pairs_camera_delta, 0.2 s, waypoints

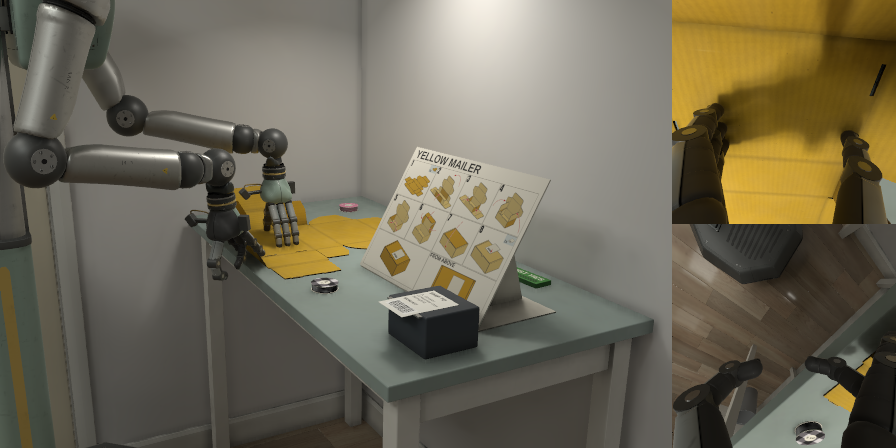R -224 106 1514, 8 95 30, 35 -31 88, 44, tips 0 -32 129, 23 103 129, 0 29 130, -23 103 129. L -153 24 1836, 3 96 27, -43 -23 87, 126, tips 0 77 144, 23 -74 146, 0 -74 147, -23 -74 146. Base. Camera 526, 0 -96 -27

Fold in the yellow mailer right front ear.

R: position x=+31 y=-4 z=+11 rotation rx=-0.5 ry=-3.3 rz=-1.4 grip=+1 thumb thumb_x=+0 thumb_y=+0 thumb_z=+0 index index_x=+0 index_y=+0 index_z=+0 middle middle_x=+0 middle_y=+0 middle_z=+0 ring ring_x=+0 ring_y=+0 ring_z=+0 | L: position x=-5 y=+12 z=+3 rotation rx=+0.2 ry=-0.3 rz=+0.5 grip=-8 thumb thumb_x=+0 thumb_y=-7 thumb_z=+3 index index_x=+0 index_y=+7 index_z=+2 middle middle_x=+0 middle_y=+3 middle_z=+1 ring ring_x=+0 ring_y=+1 ring_z=+0 | base forward=+0 left=+0 turn_left=+0.0
